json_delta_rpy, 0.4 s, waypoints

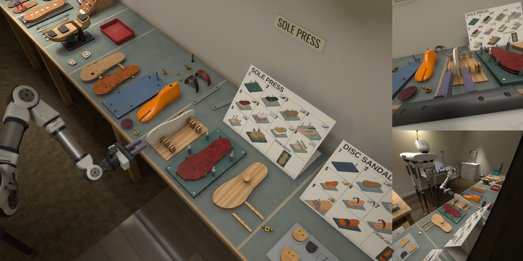R 752 -19 930, 99 -2 -12, -1 -100 5, 23. Base. Camera 415 -735 2043, 40 44 -80, 73 -68 -1

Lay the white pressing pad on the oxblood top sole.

{"arm": {"position": {"x": 0.6, "y": 6.4, "z": -6.0}, "rotation": {"roll": 2.7, "pitch": 0.1, "yaw": -0.3}}, "base": {"forward": 0.0, "left": 0.1, "turn_left": 0.0}}
